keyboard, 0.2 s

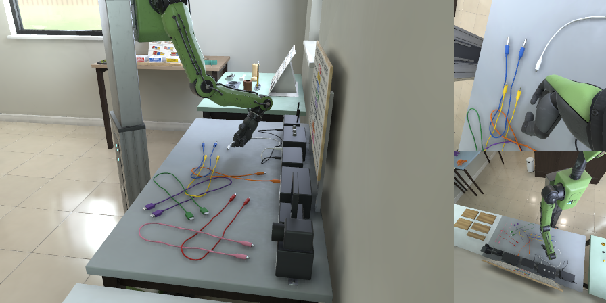R 23 591 1412, -54 35 -77, -13 87 48, 10, tips 17 30 106, 18 65 108, 6 43 74, -10 40 66. Base. Camera 663, 0 41 91, 100 0 0

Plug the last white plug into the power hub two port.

> a2 f5 w22 i9 q11 j6 x1
